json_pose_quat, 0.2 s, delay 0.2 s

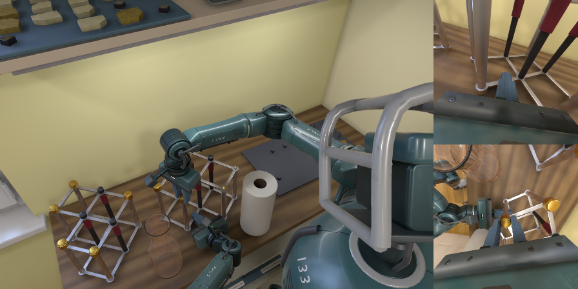R 496 -99 186, 0 0 -100, 99 -10 0, 23. L 494 -144 26, 88 -39 -29, -40 -92 1, 0. Base. Camera 123 308 906, 38 -62 -69, -85 -52 -1
{"right": {"position": [0.496, -0.099, 0.186], "rotation": [0.001, -0.742, -0.670, 0.001], "gripper": 0.023}, "left": {"position": [0.494, -0.144, 0.026], "rotation": [0.125, 0.786, -0.164, 0.583], "gripper": 0.000}, "base": [0.000, 0.000, 0.000]}

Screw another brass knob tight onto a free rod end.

{"right": {"position": [0.498, -0.101, 0.185], "rotation": [0.001, -0.965, -0.263, 0.001], "gripper": 0.017}, "left": {"position": [0.494, -0.142, 0.017], "rotation": [0.121, 0.794, -0.165, 0.573]}}
